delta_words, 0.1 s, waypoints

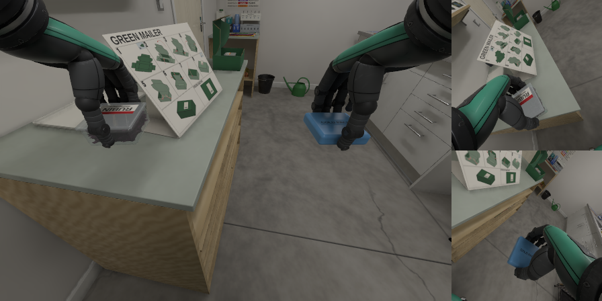R 163 139 226, 0 100 0, 1 0 100, 66, tips 15 6 125, 21 86 125, 5 87 125, -13 87 121, -28 83 109. L -162 135 230, -1 100 1, 1 1 -100, 67, tips 15 -5 125, 21 -86 125, 4 -86 126, -12 -85 122, -28 -85 109. Base. Head 0 24. Camera 1175, 0 65 76, 100 0 0

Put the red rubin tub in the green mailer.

R left 1 away 1 close 15t500514499i500492500m500497500r501497501l500500500 L left 1 down 1 away 1 tipaway 0 close 14t500486500i500508500m500505499r500503500l500500500 B498436554 E501500
